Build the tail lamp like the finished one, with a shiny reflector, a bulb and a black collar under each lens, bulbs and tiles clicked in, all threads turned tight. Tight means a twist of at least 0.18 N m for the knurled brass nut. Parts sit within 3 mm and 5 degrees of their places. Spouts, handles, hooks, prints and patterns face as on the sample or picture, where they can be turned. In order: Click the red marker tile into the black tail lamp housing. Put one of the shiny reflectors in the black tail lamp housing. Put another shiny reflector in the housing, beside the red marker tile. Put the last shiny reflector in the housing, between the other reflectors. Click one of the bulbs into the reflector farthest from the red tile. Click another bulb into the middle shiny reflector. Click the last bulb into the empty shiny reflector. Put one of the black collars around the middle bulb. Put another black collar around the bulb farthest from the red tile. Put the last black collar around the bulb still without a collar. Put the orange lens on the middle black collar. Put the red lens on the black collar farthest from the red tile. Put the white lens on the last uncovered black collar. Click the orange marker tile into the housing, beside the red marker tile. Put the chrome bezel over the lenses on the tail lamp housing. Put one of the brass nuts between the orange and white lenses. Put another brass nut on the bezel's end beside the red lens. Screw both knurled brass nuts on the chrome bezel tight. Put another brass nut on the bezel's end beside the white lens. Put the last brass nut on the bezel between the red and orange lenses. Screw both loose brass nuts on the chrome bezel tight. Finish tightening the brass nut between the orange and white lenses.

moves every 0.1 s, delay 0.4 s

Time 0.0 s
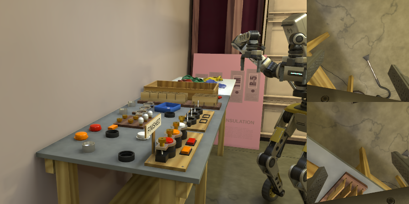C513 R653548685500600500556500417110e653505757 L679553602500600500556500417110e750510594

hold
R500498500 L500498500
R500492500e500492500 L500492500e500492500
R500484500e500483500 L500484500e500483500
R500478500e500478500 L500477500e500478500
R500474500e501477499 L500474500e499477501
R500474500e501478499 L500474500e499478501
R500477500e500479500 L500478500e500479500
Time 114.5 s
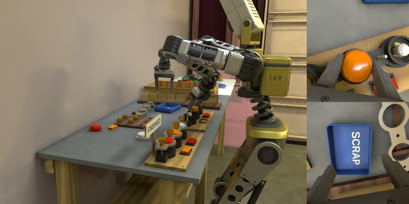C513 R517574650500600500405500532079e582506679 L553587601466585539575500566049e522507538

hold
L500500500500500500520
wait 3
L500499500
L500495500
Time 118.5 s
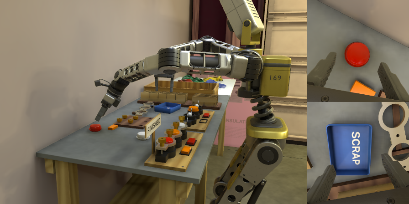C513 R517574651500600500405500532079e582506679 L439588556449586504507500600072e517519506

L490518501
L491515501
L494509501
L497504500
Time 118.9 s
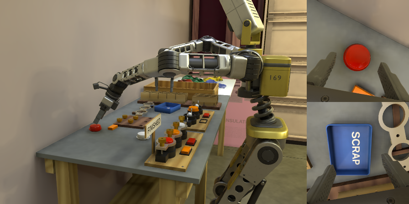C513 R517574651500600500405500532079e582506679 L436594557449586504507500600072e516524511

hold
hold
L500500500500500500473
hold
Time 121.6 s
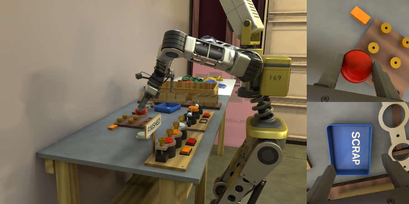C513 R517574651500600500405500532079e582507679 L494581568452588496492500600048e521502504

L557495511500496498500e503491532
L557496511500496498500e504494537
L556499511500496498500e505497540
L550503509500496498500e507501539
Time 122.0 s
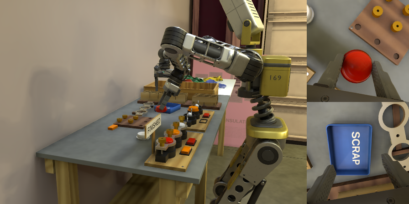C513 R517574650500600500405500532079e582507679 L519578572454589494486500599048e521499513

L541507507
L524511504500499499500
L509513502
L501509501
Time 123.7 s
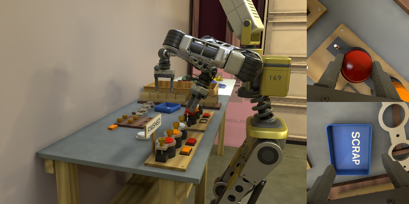C513 R517574651500600500405500532079e582507679 L545585577457590491481500598048e524502537

L499501499499500503500
L501502500499500504500
L501502501499500505500
L501502500499500504500
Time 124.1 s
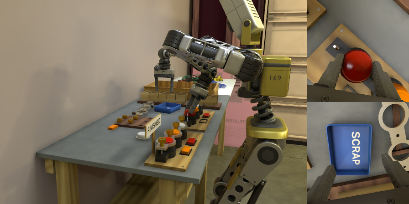C513 R517574651500600500405500532079e582507679 L544586577456589491481500598048e524502537

L501502500500500503500
L501502500
L501502500
hold
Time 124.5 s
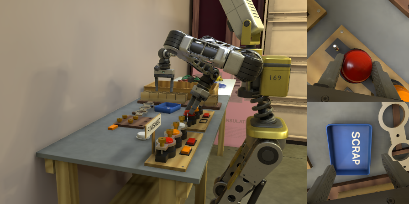C513 R517574651500600500405500532079e582506679 L545587577450586490481500598048e525502541

hold
L500500500500500500500
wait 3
L500500500500500500521
hold
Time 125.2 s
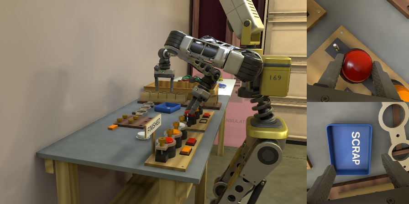C513 R517574650500600500405500532079e582507679 L545587577449586490481500598048e526503542

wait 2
L500498500
L500493500
L498487499
L493479494
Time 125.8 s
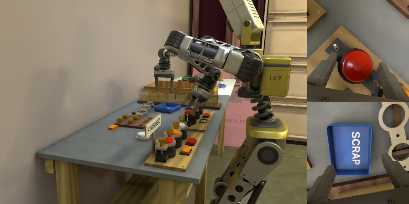C513 R517574650500600500405500532079e582506679 L545587577449586490481500598069e526503542

L486476487500500498503
L474484477501500493500
L465496469502500488500
L461505465503500487500
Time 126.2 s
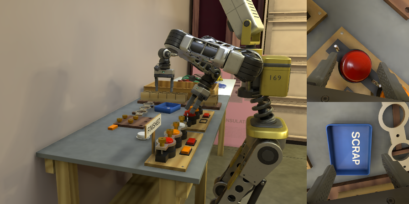C513 R517574651500600500405500532079e582506679 L544583577449586490481500598069e525499539

L461508464502500488500
L461509465502500489500e508512433
L461509465502500489500
L460509465502500489500
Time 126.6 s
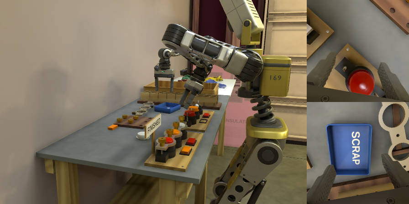C513 R517574650500600500405500532079e582507679 L532578566460591492481500598072e521499509

L461509465502500489500
L461509465502500489500
L462509466502500490500
L464508468502500491500
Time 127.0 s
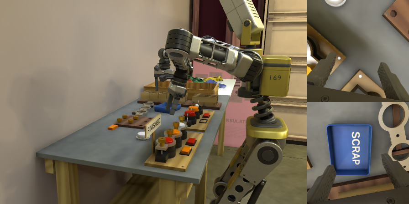C513 R517574651500600500405500532079e582506679 L516582551476597495480500598072e526505483

L469507473501501492500
L479505481501501494500e501502498
L488503489500500497500
L494500495500500499500
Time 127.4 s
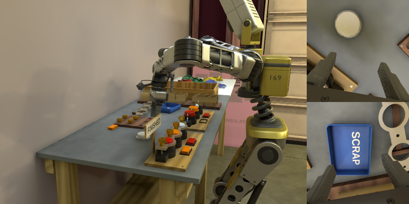C513 R517574650500600500405500532079e582506679 L499586536492600499480500598072e530511472

hold
hold
hold
L500507501
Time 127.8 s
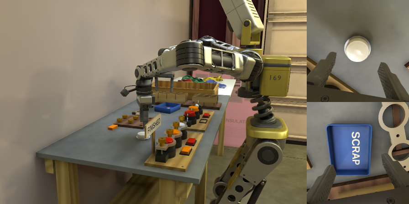C513 R517574651500600500405500532079e582506679 L491587529500600500480500598072e530512472

L500514501
L500520500
L500521500
L500521500
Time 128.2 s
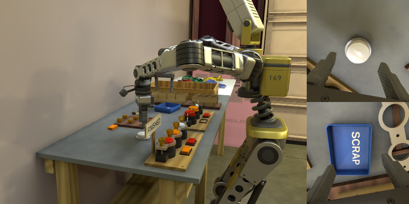C513 R517574651500600500405500532079e582506679 L491588529500600500481500598072e530513472

L500518500
L500511500
L500505500
hold
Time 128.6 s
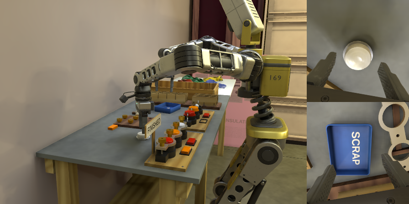C513 R517574650500600500405500532079e582506679 L491596529500600500481500598072e529516474

hold
L500499500500500500473
hold
hold
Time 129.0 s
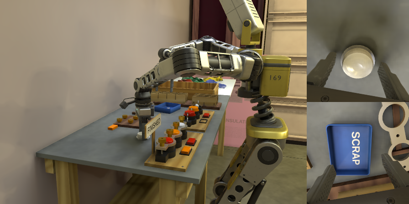C513 R517574650500600500405500532079e582506679 L491600529500600500481500598072e528517474

hold
hold
hold
L500494500
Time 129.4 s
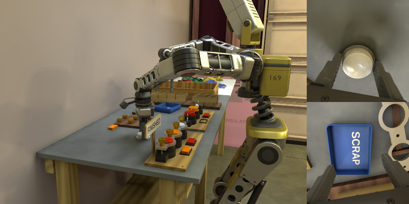C513 R517574651500600500405500532079e582506679 L491600529500600500481500598048e528517474

L501486501
L505473507
L511465514
L519466526e498481509
L527473536500500499500
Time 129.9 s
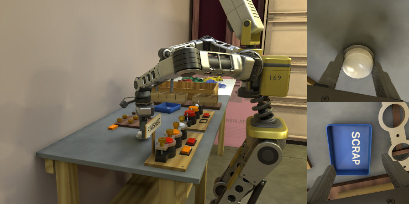C513 R517574650500600500405500532079e582506679 L491597529500600500481500598048e529516474

L532483542500500498500
L533490544500500498500
L534494545500500498500
L534495545
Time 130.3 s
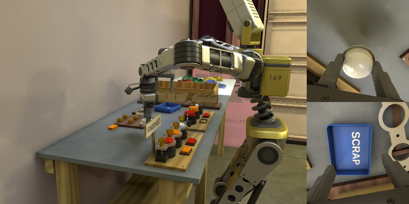C513 R517574651500600500405500532079e582506679 L500583542500600500480500598048e528509477

L534496545501500498500
L534496545e491492541
L534495545e494490545
L533495545501500499500
